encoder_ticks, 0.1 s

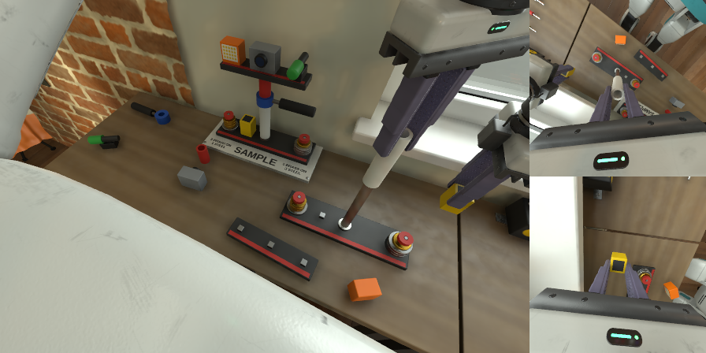R joints 87 33 -87 83 -92 91 -43, 529 -179 117, 0 1 -100, -100 -4 0, 33. L joints 117 9 -95 85 116 -92 -59, 420 -15 278, 0 0 -100, -71 70 0, 27. Torso joints 315. Base. Head 28 54. Camera 135 34 514, 52 28 -81, 47 -88 0
3041,2429,1064,2991,1001,3089,1556,33,3376,2150,969,3013,3373,1000,1372,27,315,0,0,2048,2366,2662

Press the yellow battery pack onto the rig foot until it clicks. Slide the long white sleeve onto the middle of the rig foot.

3041,2429,1064,2991,1001,3089,1556,0,3362,2155,944,3038,3360,1034,1380,0,315,0,0,2048,2365,2662
